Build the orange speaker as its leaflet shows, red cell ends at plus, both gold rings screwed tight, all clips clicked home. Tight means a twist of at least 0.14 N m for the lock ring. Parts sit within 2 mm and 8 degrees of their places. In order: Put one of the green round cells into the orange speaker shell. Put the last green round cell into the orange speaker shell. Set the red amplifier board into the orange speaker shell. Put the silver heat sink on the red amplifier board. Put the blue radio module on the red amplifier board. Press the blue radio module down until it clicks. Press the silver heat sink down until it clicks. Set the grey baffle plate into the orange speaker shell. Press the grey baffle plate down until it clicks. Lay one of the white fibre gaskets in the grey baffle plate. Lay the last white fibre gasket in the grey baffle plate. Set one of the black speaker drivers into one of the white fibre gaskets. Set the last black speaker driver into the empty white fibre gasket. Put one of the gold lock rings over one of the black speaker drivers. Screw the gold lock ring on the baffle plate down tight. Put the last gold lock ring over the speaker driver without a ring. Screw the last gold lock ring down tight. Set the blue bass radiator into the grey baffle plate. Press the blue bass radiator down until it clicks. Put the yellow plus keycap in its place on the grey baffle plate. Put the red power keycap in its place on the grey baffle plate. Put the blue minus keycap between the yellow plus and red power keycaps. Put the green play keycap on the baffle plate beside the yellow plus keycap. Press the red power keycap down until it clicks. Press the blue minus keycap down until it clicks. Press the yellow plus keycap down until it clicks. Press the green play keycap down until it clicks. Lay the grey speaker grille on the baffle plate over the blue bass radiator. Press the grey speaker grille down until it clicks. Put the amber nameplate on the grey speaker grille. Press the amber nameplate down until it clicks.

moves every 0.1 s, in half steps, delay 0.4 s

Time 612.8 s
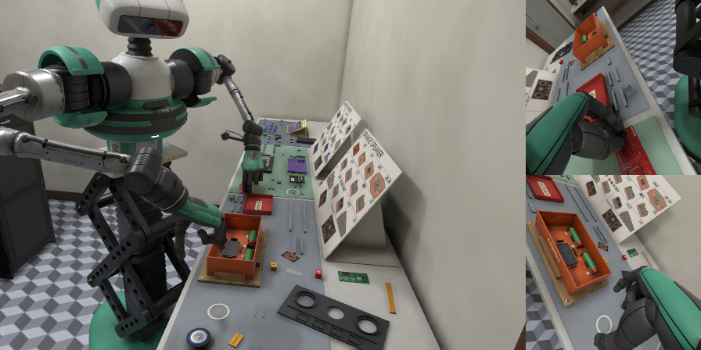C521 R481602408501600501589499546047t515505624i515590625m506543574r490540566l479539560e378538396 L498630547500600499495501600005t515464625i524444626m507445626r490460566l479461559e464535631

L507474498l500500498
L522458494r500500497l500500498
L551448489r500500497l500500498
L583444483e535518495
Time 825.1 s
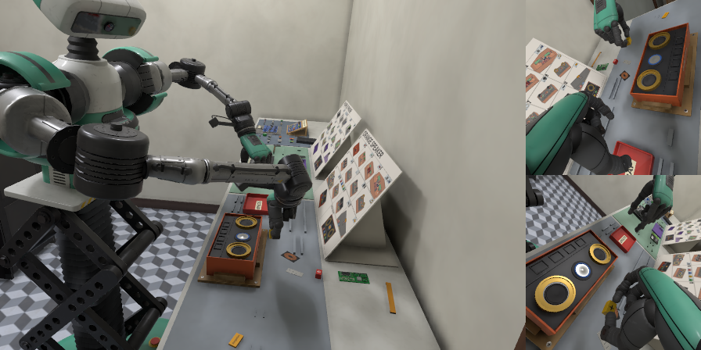C521 R517607438500600500491500600008t518530607i518561608m506545563r490542556l478541551e453542371 L504603502500600500437500578041t515491625i515415626m506457574r490460566l479461560e441536589

R436544522501508502500
R462558510499504502500
R484556504500502500500e501518502
R498540501e505512505
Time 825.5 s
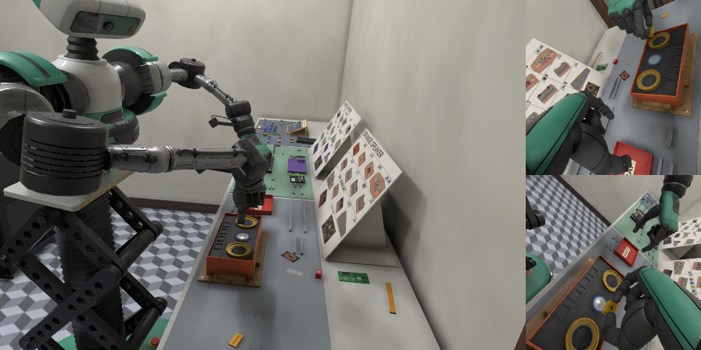C521 R496604444501600500501500600008t518530607i518561608m506545563r490542556l478541551e444537359 L503603502500600500437500578041t515491625i515415626m506457574r490460566l479461560e441536589

R500518500
R500504500
hold
Rt499505497r500501500l500501500
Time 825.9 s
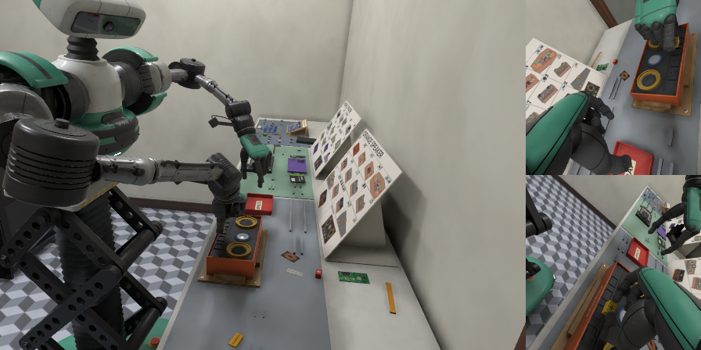C521 R487614447500600500505500600008t518530607i518561608m506545563r490542556l478541551e442540358 L503603502500600500437500578041t515491625i515415626m506457574r490460566l479461560e441536589

R500500500
R500504500
R500508500
R500510500
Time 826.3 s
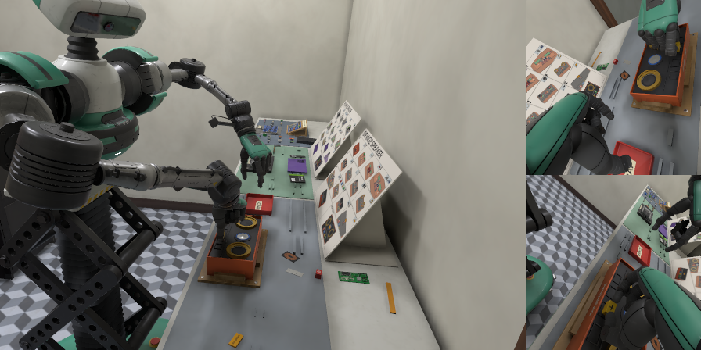C521 R487617447500600501505499600008t518530607i518561608m506545563r490542556l478541551e442541358 L503603502500600500437500578041t515491625i515415626m506457574r490460566l479461560e441536589

hold
R500502500
hold
hold
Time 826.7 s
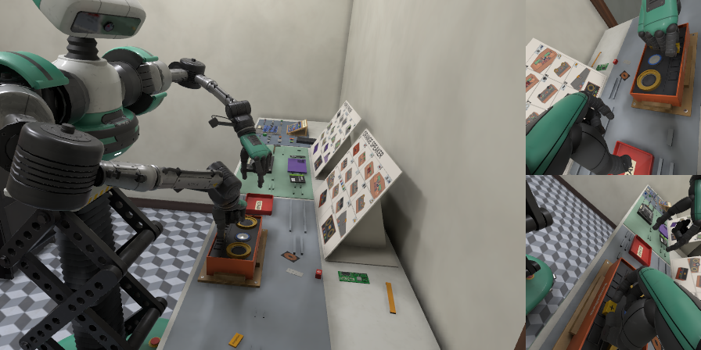C521 R487618447500600501505499600007t517531607i518561608m506545563r490543556l478542551e443541358 L503603502500600500437500578041t515491625i515415626m506457574r490460566l479461560e441536589

Rt500502499i501497499
Rt501500500i500499500
Rt500499500i500501500
Rt500498500i500502500
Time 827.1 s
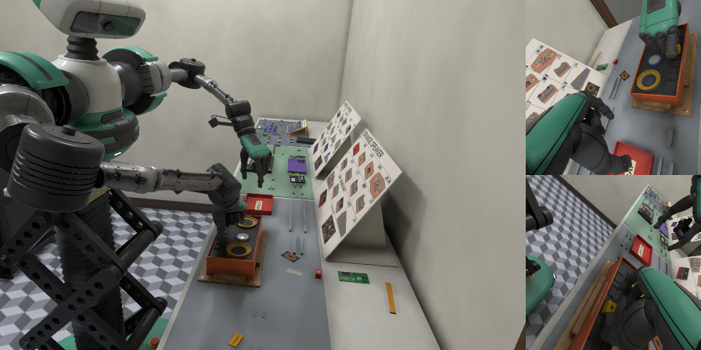C521 R487618447500600501505499600007t517531607i518561608m506545563r490543556l478542551e443542358 L503603502500600500437500578041t515491625i515415626m506457574r490460566l479461560e441536589

Rt499497500i499503500
Rt499498500i499503500m500499503r500499502l500499502
Rm500499507r500497504
Rt500501500m500498507r500498506l501498505
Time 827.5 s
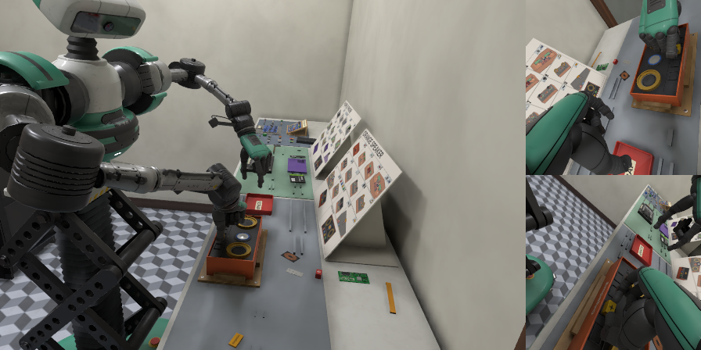C521 R487618447500600501505499600008t518530607i518561608m506545563r490543556l478542551e443542358 L503603502500600500437500578041t515491625i515415626m506457574r490460566l479461560e441536589

R500490500m500500506r500499504l501499503
R500474500m500500505r500500502l501498504
R500458500r500500502l501498503
R498448499
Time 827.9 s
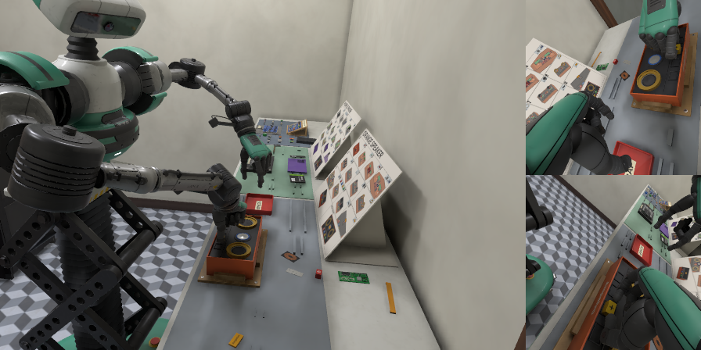C521 R487619447500600501505499600011t517528607i517565608m506544566r490542558l478541552e443542359 L503603502500600500437500578041t515491625i515415626m506457574r490460566l479461560e441536589

R500456500r500500502l500500502
R500478500r500500502
Rr500500502
Rr500500502
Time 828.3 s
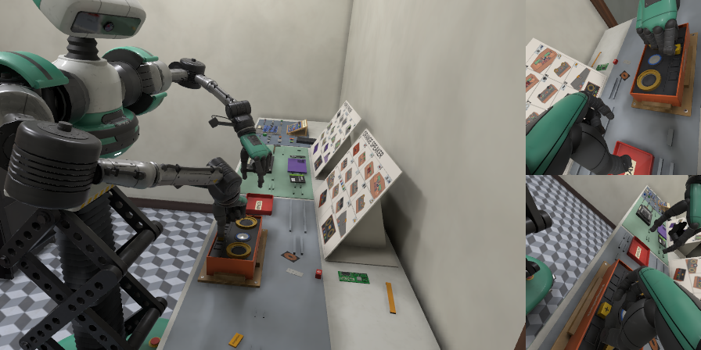C521 R487615447500600501505499600010t517529607i517565608m506543573r490541562l479539556e442540358 L503603502500600500437500578041t515491625i515415626m506457574r490460566l479461560e441536589

Rl500500501
R518502495500516500500e500490500
R552508485500546500500e503482503
R581510477500568500500e507478506
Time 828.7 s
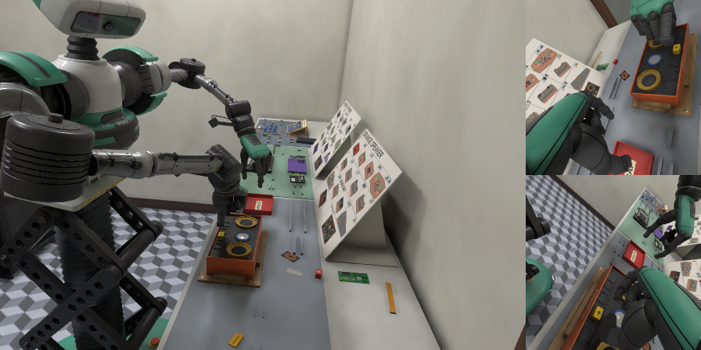C521 R487608447500600501505499600010t517529607i517565608m506543574r490540565l479539559e441538357 L503603502500600500437500578041t515491625i515415626m506457574r490460566l479461560e441536589

R592512473500576500500e513476512
R592512473501578498500
R592512475501580498500
R594510476499580498500
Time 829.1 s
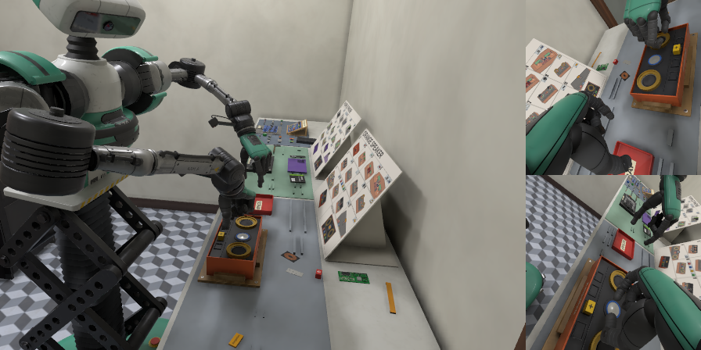C521 R494609445500600500526500596010t517529607i517565608m506543574r490540566l478539560e441536357 L503603502500600500437500578041t515491625i515415626m506457574r490460566l479461560e441536589

R594512474498580499500
R594512474499580498500
R595512472499580498500e538522550
R594512474499580498500e541520561
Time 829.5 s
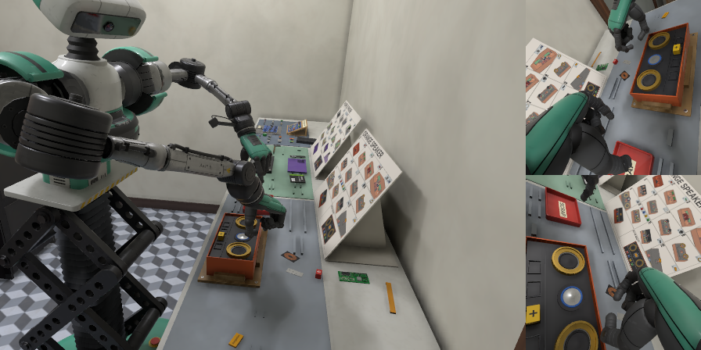C521 R513612439499600501574500567010t517529607i517565608m506543574r490540566l478539560e445532361 L503603502500600500437500578041t515491625i515415626m506457574r490460566l479461560e441536589

R592514475501578498500e545522572
R574522481501566498500
R552532485499546498500
R527530491498526499500
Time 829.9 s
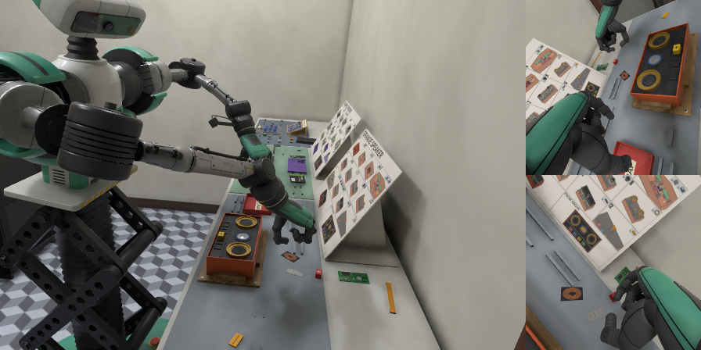C521 R530615434499600501597501524010t517529607i517565608m506543574r490540566l478539560e453536369 L503603502500600500437500578041t515491625i515415626m506457574r490460566l479461560e441536589

R509516496
hold
hold
R500500500
